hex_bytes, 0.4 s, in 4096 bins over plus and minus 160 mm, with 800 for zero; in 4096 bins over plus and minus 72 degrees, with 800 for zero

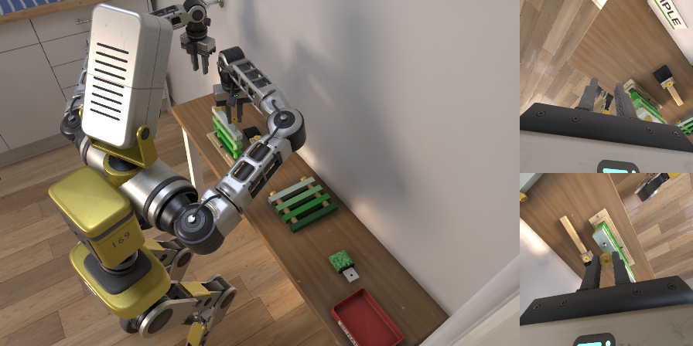R -61 788 906, 0 100 0, -97 0 -23, 21. L -189 773 1150, 0 100 0, 86 0 -51, 30. Base. Camera 973, 2 76 65, 100 -2 0

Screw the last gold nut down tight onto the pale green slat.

8AD7FE84B800800800FFC8007FB7FF800800800B9A800800800
